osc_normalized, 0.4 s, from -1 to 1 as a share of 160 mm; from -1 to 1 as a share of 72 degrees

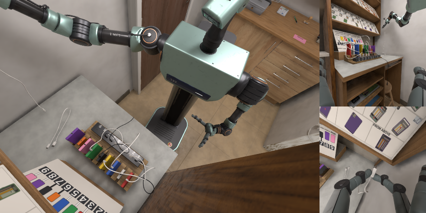R 539 -693 1387, 73 -6 -68, 26 -89 37, 47, tips 0 -10 144, 12 104 128, -12 6 143. L 165 169 947, 56 -80 20, -81 -58 -5, 126, tips 0 96 132, 12 -103 128, -12 -103 128. Base. Camera 571 8 1848, -43 -11 -90, -48 87 12

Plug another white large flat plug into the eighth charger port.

[0.000, 0.000, 0.000, 0.000, 0.000, 0.000, 0.48, 0.000, 0.000, 0.000, 0.000, 0.000, 0.000, 0.000, 0.000, 0.000, 0.000, 0.000, 0.000, 0.000, 0.000, 0.000, -1.00, 0.000, 0.000, 0.000, 0.000, 0.000, 0.000, 0.000, 0.000, 0.000, 0.000, 0.000, 0.000]
